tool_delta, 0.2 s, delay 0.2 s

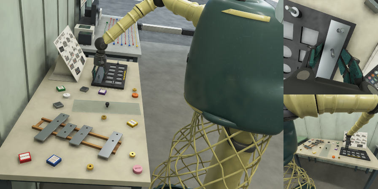R -191 798 1646, 0 100 0, -100 0 1, 60. Base. Camera 835, 6 48 87, 99 -13 0

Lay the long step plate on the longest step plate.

R507502466500500496500 B500500500
